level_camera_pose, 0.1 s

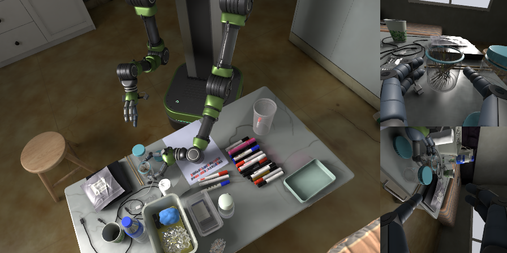R -392 1004 730, 3 34 -94, 3 -94 -34, 77, tips 0 -48 145, 12 47 147, -12 47 147. L -336 1142 545, -87 14 -47, -47 0 88, 71, tips 0 45 145, 12 -44 147, -12 -44 147. Camera 1176, -10 82 56, 99 12 0
R402751432503534406503406466077t500500500i500500500m500500500 L416785386413514453453500588071t500500500i500500500m500500500

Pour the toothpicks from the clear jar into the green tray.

R402751433503534406520408467078t500499501 L415786386413514453453500588072i500499500m500499500
